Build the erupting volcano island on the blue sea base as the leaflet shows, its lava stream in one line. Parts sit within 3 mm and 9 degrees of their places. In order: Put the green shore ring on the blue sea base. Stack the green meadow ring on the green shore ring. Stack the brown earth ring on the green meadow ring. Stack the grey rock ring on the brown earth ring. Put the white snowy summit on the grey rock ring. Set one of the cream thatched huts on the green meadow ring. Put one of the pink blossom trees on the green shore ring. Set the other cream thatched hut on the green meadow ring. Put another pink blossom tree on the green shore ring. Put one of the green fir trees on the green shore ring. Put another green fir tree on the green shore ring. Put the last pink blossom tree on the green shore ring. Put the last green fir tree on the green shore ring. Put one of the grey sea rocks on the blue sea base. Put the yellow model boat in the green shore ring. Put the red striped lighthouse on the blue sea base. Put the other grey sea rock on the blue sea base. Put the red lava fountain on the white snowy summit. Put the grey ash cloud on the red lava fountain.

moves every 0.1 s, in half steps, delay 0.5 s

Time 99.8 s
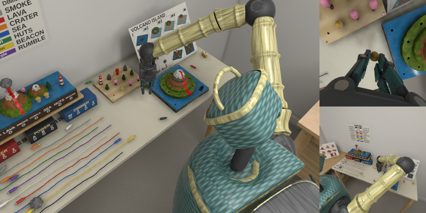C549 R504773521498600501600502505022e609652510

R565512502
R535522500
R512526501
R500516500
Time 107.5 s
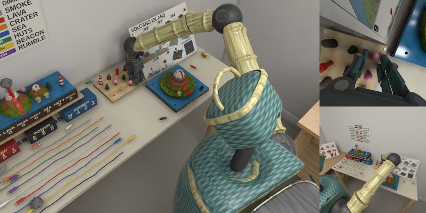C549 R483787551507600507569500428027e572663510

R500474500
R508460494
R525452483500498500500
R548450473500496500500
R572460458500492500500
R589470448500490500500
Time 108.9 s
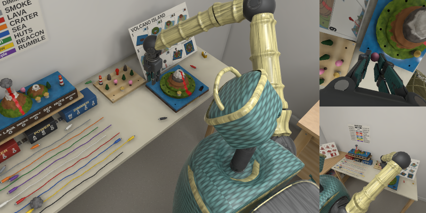C549 R511771534506599509576502435019e603642502

R500512500
R500502500500500500500
hold
hold
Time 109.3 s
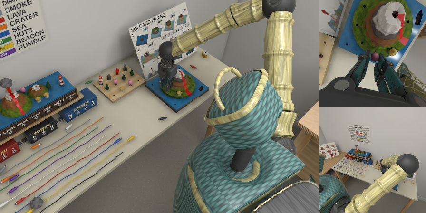C549 R523772526505599509579501438019e611639500

R498506500500504500500
R498510500500508500500
R498512500
R500510500
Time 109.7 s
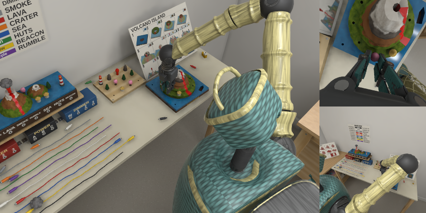C549 R524775526506599509579501439019e609640501

R500510500
R500510500
hold
hold
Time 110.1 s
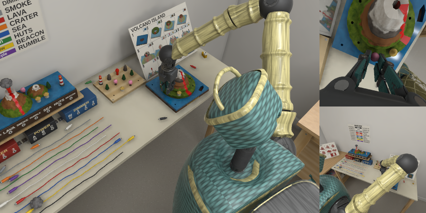C549 R524776526506599508577501436019e608640501

hold
R500504500
R500510500
R498508500
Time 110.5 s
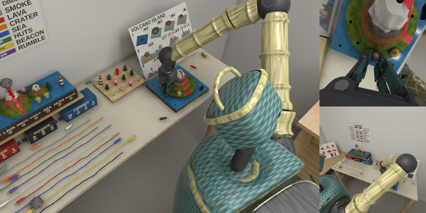C549 R524779526506599508577501436019e607641502

R499504498500500500512
hold
R500500500
hold
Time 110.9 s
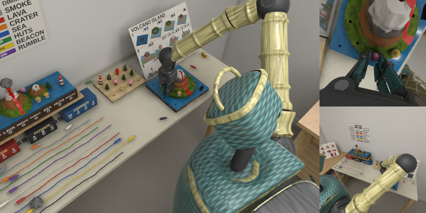C549 R524780526506599508577501436019e607642503

R500496500
R500478498
R496458499
R484446500
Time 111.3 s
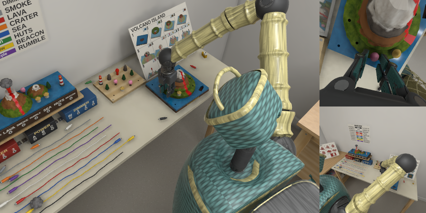C549 R524781526506599508577501436031e606642503

R465450502498496500500
R439470504498484501500
R420490505498472501500
R412504505496464501500
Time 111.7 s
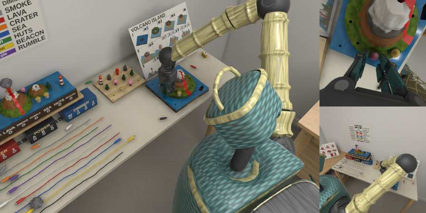C549 R524778526506599508577501436031e607641502

R415510504495462503506
R417514504495462503500
R417516504497464503500
R417518504497464503500
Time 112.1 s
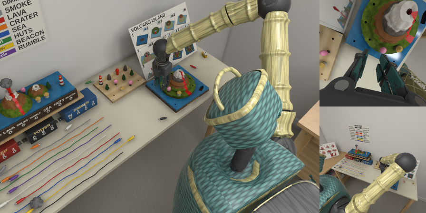C549 R514769527505600508582501442031e607640501

R417518504495464503500
R419518505495464503500
R419522503495464503500
R425526502498472501500
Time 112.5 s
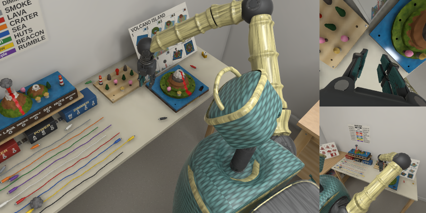C549 R495771528502600505595500468037e595648506

R437530503500482502500
R463530501500490502500
R490530500
R500518502
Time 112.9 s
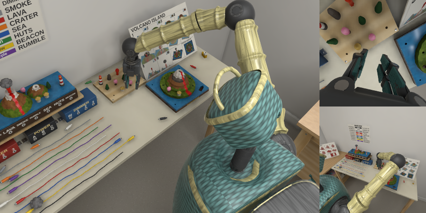C549 R475775530500600501600500498037e579662512

hold
hold
hold
R502510499
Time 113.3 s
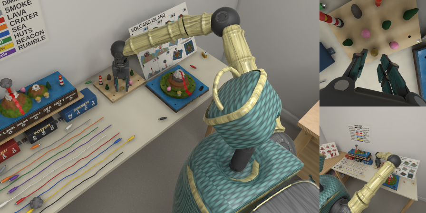C549 R466782530500600500600500507037e571669513

R502520499
R500522500
R500516500
R500510500
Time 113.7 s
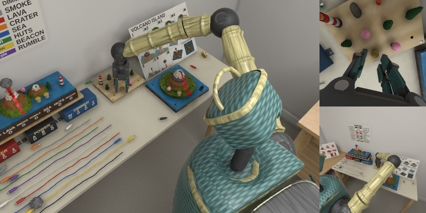C549 R466783531499600500600501507037e571670513

hold
R498502500
R498500500500502500480
R500500498
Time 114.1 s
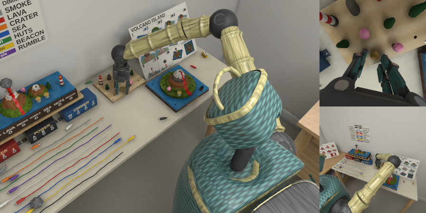C549 R466787531499600500600501507037e570671514

hold
hold
R500496500
R500484500
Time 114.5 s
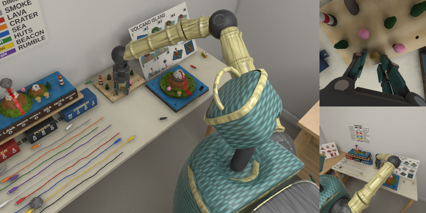C549 R466788531499600500600501506037e570672514

R500466500
R506440501
R514420501500498500500
R528408503500492500500
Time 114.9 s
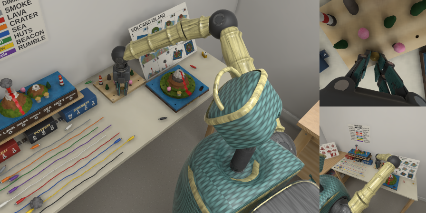C549 R466788530499600500600501506022e570672514

R542406504500486500500
R556418508498476500500
R570436509499466498500
R582456512500462498500
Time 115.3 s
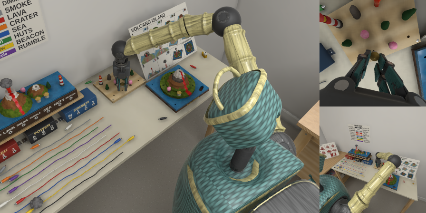C549 R468776531499600501600501506022e575666512

R589472514500462498500
R594484513499462498500
R594490513499462498500
R594492513499462498500
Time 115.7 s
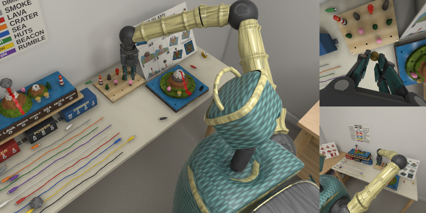C549 R477759532498600500598501520022e586659512

R594492513500462500500
R594492511500460500500
R596492511499460498500
R594490513499462498500
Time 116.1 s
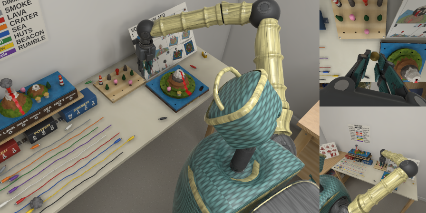C549 R500753534499600501586501551022e612658513

R594492513500462498500
R594492513500462498500
R594494511500462498500
R592506512500462498500
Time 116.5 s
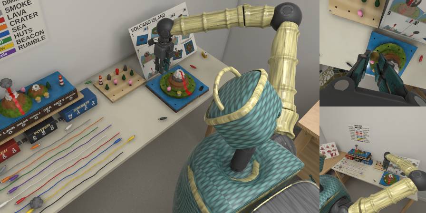C549 R521751537498600501567501574022e634661512

R590520512499462498500
R582546512499464498500
R568568509500468498500
R546586505500480498500
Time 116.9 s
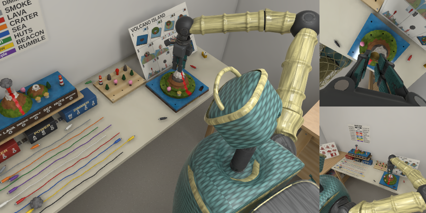C549 R541750539499600501543500590022e656667509

R526592502500492500500
R510574500
R502550499
R500524498
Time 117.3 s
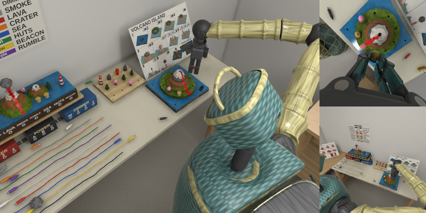C549 R558757541499600500521500598022e669675506

hold
hold
hold
hold
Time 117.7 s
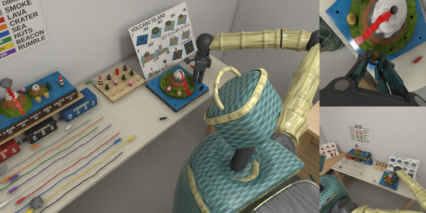C549 R563774542499600500514500599022e673683506

hold
R499498498
R496498499
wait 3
R500502498
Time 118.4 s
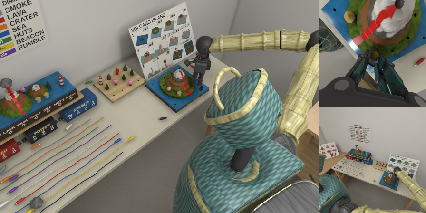C549 R563776542499600500514500599022e673684507

R500506498
R500508498
R500508498
R500508500
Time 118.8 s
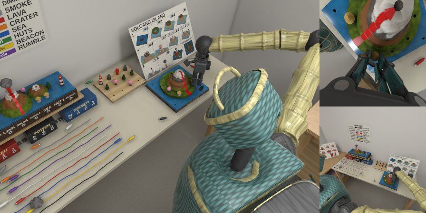C549 R563776542499600500514500599022e673684507

R498508500
R498508500
R499506498
R500504498
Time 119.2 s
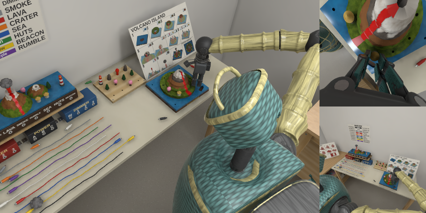C549 R563778542499600500514500599022e673684507

hold
hold
hold
R498504500
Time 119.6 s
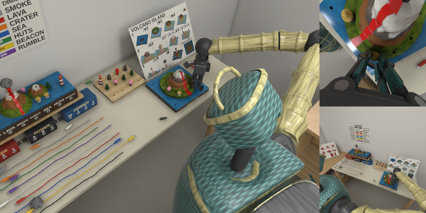C549 R563780542499600500514500599022e672685508

R498508500
R498508500
R500504498500500498512
hold
R498500500500500500500
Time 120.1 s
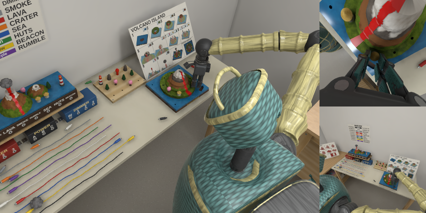C549 R563780542499600500514500599022e672685508

hold
R500494500
R499476498
R496454499
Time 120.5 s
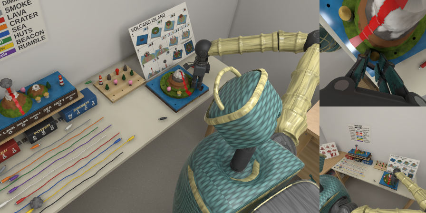C549 R563782542500600500514500599030e672685508

R488426499
R477406501e491470494
R455406499e471462501
R434418500
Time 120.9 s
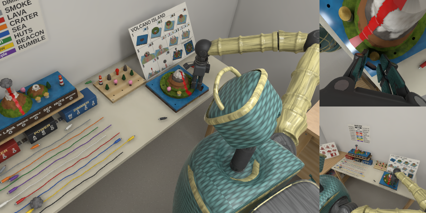C549 R563780542500600500514500599034e672684508

R413442501
R397468499500498500500
R391492498
R391508500500498500503
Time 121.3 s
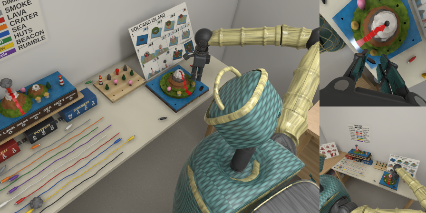C549 R559764542499600501514500599034e672680506

R391512500
R388512501
R389514499
R391516500501498502500
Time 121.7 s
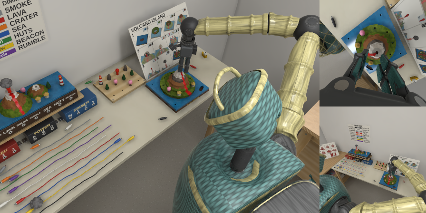C549 R540753542500600500513500599034e656670510

R393520500
R395526501501498502500
R401544500
R413562501
